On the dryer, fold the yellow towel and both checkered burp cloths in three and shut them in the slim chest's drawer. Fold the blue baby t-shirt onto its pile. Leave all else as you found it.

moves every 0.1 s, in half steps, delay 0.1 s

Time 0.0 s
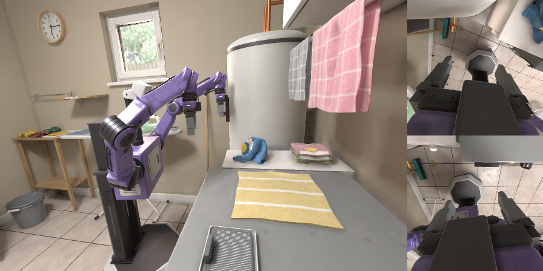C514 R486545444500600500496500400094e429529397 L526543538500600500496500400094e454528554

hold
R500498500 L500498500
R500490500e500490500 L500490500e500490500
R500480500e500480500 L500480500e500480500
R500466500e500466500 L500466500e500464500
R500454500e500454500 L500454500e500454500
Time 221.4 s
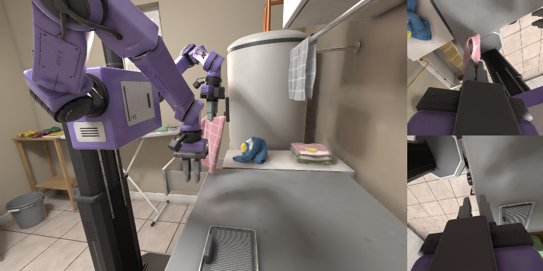C514 R487569382497600501597503477020e458462324 L507531440490599491424486437007e487455521

hold
hold
hold
hold
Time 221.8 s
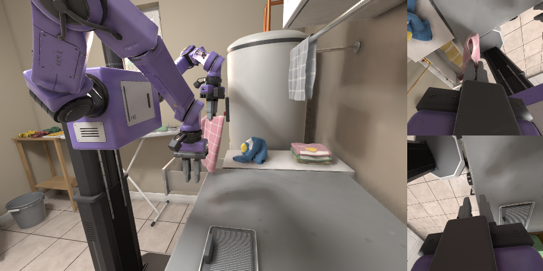C514 R487569382497600501597503477020e458462324 L506531440489599492422486438007e486456522

hold
hold
hold
hold
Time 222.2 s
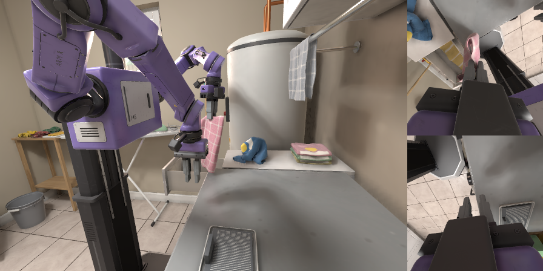C514 R487569382497600501597503477020e458462324 L507531440489599492422486438007e486456522

hold
hold
hold
hold
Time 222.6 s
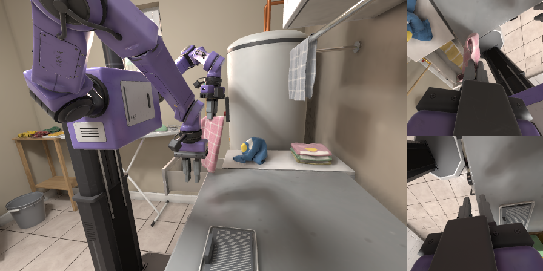C514 R487569382497600501597503477020e458462324 L507531440489599492422486438007e486456522

hold
hold
L499498512499506504500
L497496526498514506500
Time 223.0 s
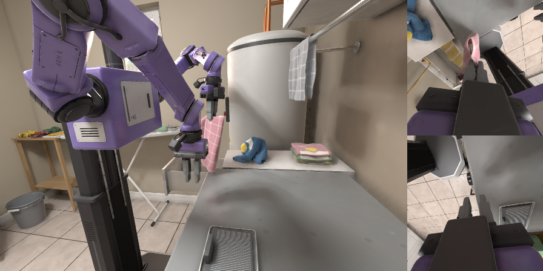C514 R487569382497600501597503477020e458462324 L506531441489599492422486439007e486456522

L492494548495524509500
L490492564495534511500
L485492575494540513500
L479494579496542515500
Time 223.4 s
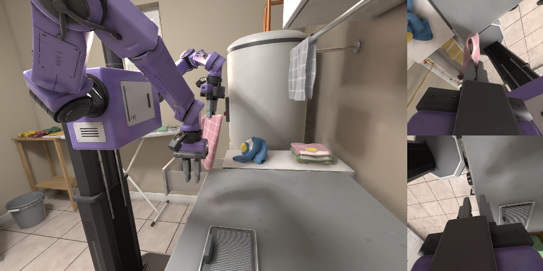C514 R487569382497600501597503477020e458462324 L505530448483598491415481451006e484460530

L475496580496544515500
L473496580496544515500
L469496578496544515500e471552556
L467498578496544515500
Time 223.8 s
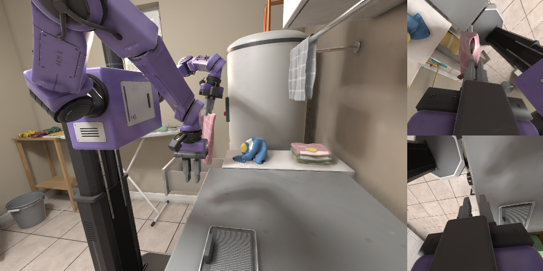C514 R487569382497600501597503477020e458462324 L501529462473596493408472474006e479468539

L463498577497544516500
L459500576497544516490
L454504578498542520500
L447508582502540523500
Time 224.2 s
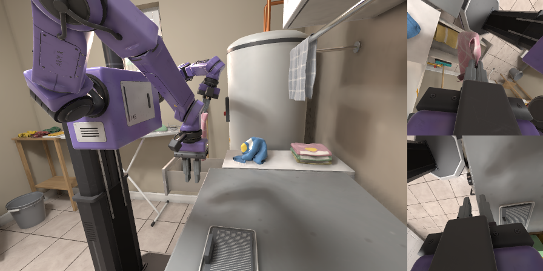C514 R487569382497600501597503477020e458462324 L496529472465594497407465492005e474475547

L438516584503540526500
L434524583504540528500
L435530575504540528500
L438536561504538528500
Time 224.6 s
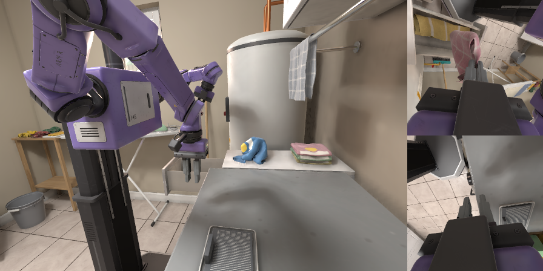C514 R487569382497600501597503477020e458462324 L485533485452587507413452512005e469484552

L445542545504528522500
L452548530504518516500
L457558519503508511500
L461568514502502509500
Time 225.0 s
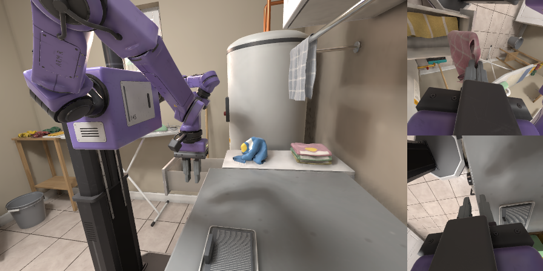C514 R487569382497600501597503477020e458462324 L478540490446583513419444519005e466491555

L463580512502500509500
L468590509502500507500
L471602508502500507500
L477606506502502507500
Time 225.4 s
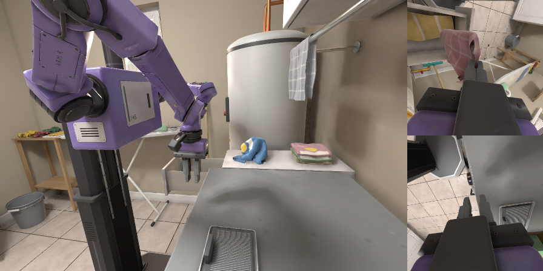C514 R487569382497600501597503477020e458462324 L474552491442580514422441518005e464498556

L482598503
L491582504
L496554501499500502500
L498530499
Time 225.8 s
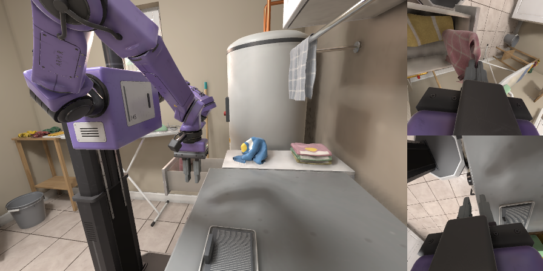C514 R487569382497600501597503477020e458462324 L471566492440579515424438519005e468496554

hold
hold
hold
hold
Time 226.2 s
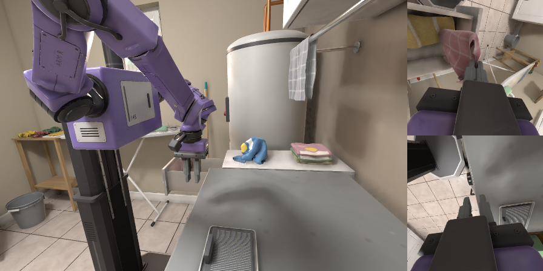C514 R487569382497600501597503477020e458462324 L471567492440579515424438518005e469495554

hold
hold
hold
hold
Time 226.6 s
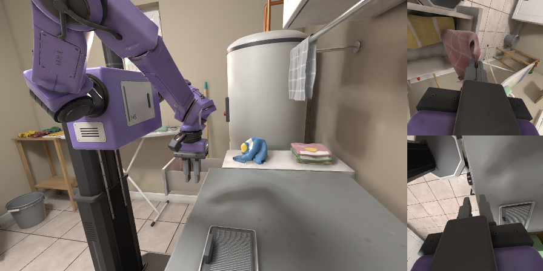C514 R487569382497600501597503477020e458462324 L471567492440579515424438518005e469495554

hold
hold
hold
hold
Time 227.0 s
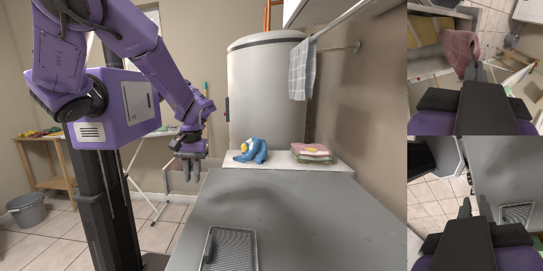C514 R487569382497600501597503477020e458462324 L471567492440579515424438518005e469495554

hold
hold
hold
hold
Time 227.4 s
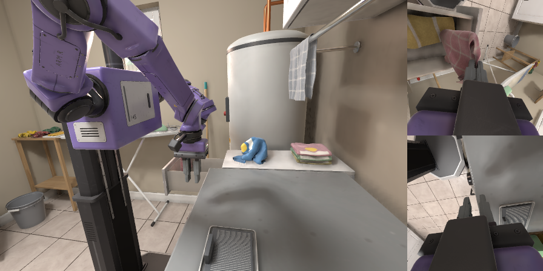C514 R487569382497600501597503477020e458462324 L471567492440579515424438518005e469495554

hold
hold
L500512500499500498500
L502526499
L505546497497500495500
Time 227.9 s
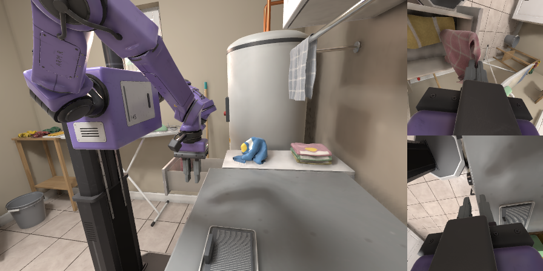C514 R487569382497600501597503477020e458462324 L471568491440579514423439519005e469495554

L512560495498500491500
L523568492497500482500
L536568490493500475500
L550566485491500468500
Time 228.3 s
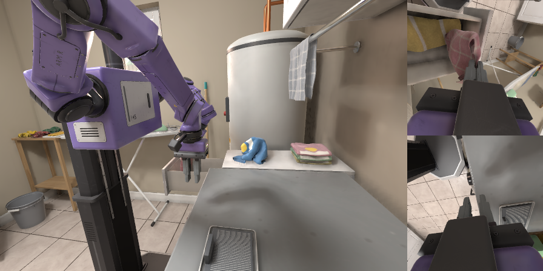C514 R487569382497600501597503477020e458462324 L474577491445583514420444519005e474494552

L559564484490500464500
L561564484490500462500e512510493
L561564484490502462500e509516496
L559562484489502459500e502518501
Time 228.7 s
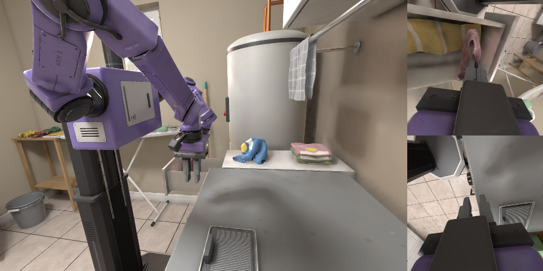C514 R487569382497600501597503477020e458462324 L482587488461591510411459521005e476495550

L558562486489500459500
L556560487489500457500
L554558486489500457500
L551556488489500457500
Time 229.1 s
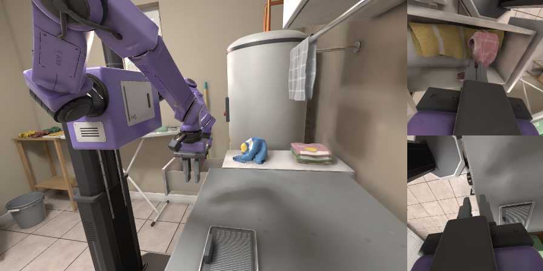C514 R487569382497600501597503477020e458462324 L491596487480598505405479523005e477497550

L550554487489500459500
L547552489489500459500
L547550489489500459500
L545548488489500459500
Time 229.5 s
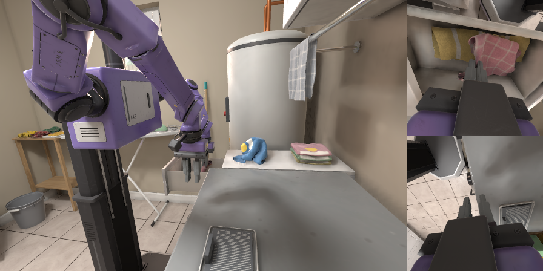C514 R487569382497600501597503477020e458462324 L498605485500600501403500524005e479499549

L545548490489500459500
L543548489489500459500
L541548489489500459500
L541548489489500457500
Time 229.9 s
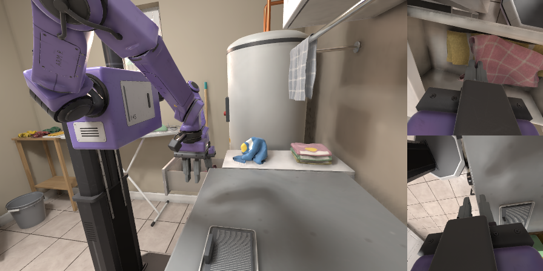C514 R487569382497600501597503477020e458462324 L504612483520598496405521524005e481502547

L538546490489500459500
L534540491490500464500
L527532493492500471500
L518520495493498479500
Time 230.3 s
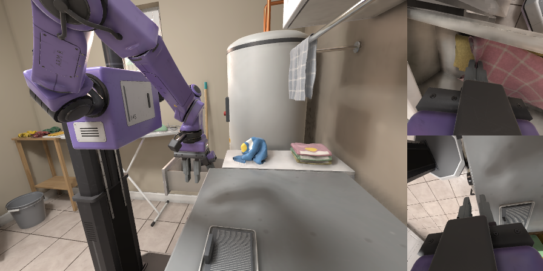C514 R487569382497600501597503477020e458462324 L510619482539592491411540522005e484508545

hold
hold
hold
hold
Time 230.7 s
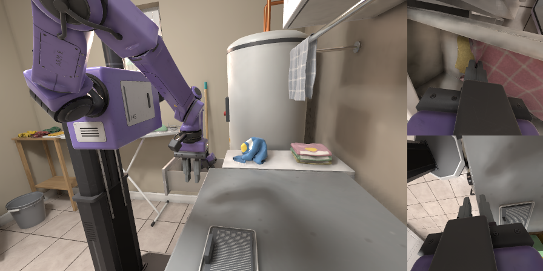C514 R487569382497600501597503477020e458462324 L511620482542590490412544521005e484509544

hold
L502500501500500500510
L504502499500500500522
L507504498
L507504498500500500513
